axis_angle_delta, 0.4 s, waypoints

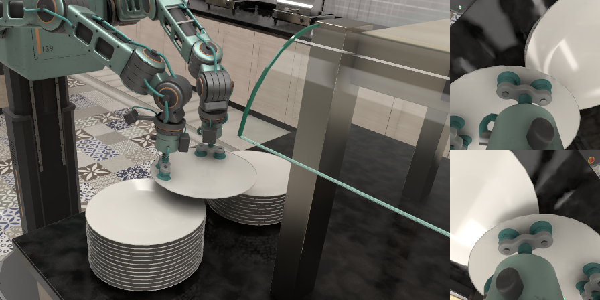R 695 -64 166, -4 -8 -100, -82 57 -1, 0. L 689 88 161, -5 7 -100, 77 63 0, 0. Camera 1382 -608 657, -61 66 -44, 70 71 8

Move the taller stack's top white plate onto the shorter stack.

right position: 0.0 0.0 0.2; rotation: 0.95 0.10 -0.29 1.8
left position: 0.0 -0.1 1.0; rotation: -0.41 -0.85 -0.34 1.5
